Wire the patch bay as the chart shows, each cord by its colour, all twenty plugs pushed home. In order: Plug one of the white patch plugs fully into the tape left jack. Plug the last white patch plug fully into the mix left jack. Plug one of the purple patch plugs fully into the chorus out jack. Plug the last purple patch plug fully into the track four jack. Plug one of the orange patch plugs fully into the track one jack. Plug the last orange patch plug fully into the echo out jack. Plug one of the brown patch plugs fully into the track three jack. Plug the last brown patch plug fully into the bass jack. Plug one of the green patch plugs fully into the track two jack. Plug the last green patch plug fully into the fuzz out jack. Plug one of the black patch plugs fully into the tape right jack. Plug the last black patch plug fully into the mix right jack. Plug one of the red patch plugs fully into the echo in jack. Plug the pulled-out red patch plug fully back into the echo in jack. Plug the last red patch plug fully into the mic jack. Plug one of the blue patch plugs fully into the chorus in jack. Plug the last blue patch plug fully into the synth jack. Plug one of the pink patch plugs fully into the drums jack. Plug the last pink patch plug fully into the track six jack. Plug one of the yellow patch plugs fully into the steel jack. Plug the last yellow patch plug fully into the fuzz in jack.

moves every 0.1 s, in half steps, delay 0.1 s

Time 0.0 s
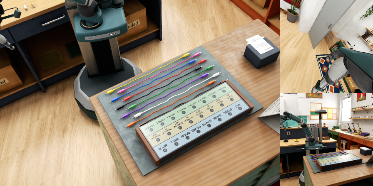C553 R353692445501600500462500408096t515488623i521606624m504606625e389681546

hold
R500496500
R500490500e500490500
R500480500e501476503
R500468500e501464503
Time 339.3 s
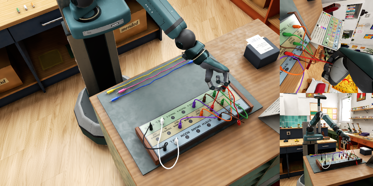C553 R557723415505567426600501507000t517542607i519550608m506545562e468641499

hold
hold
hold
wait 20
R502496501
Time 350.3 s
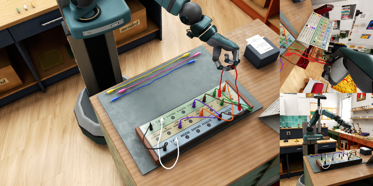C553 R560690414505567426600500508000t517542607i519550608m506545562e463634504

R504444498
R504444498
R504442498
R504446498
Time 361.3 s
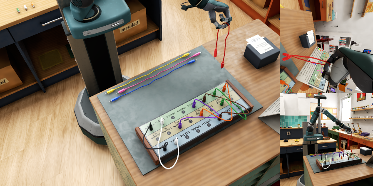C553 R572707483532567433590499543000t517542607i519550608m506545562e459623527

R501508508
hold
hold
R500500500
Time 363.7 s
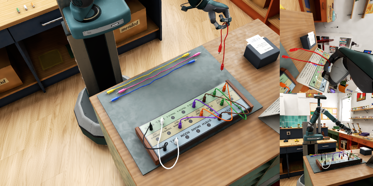C553 R572708484533567433590499543000t517542607i519550608m506545562e460623528

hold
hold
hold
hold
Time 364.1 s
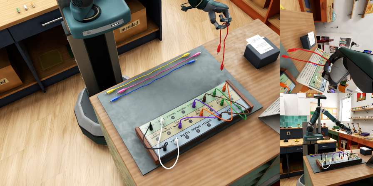C553 R572708484533567433590499543000t517542607i519550608m506545562e460623528

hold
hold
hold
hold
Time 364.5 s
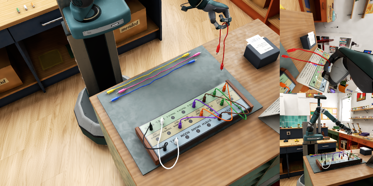C553 R572708484533567433590499543000t517542607i519550608m506545562e460623528

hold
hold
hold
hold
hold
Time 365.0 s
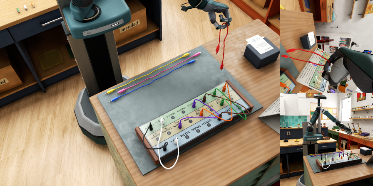C553 R572708484533567433590499543000t517542607i519550608m506545562e460623528

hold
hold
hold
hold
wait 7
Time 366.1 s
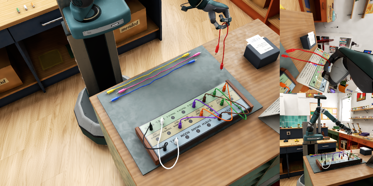C553 R572708484533567433590499543000t517542607i519550608m506545562e460623528

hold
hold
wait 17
R493512500
R486524500
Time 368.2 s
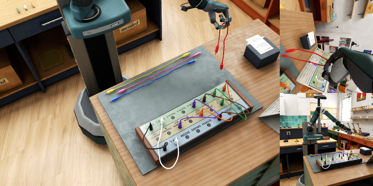C553 R572709484533567433590499543000t517542607i519550608m506545562e460623528

R478534499500502500500
R473540500
R464546499500502500500
R457546499500502500500
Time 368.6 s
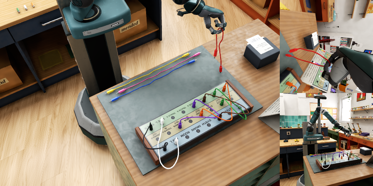C553 R566717484532567433591499542000t517542607i519550608m506545562e460623527

R451544500500504500500
R450542499
R449540496500504500500
R449538493502506501500
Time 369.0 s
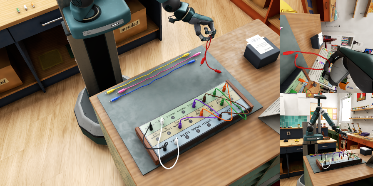C553 R554727483530567432592499540000t517542607i519550608m506545562e459623526

R448538490502506501500
R449538486500506500500
R449538481500506500500
R449538479500508500500
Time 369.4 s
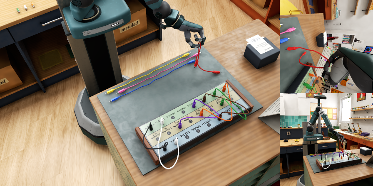C553 R544735480527567431594499535000t517542607i519550608m506545562e459624524

R450538477500508500500
R451536475500510500500
R454536472500510503500
R452536471499510502500
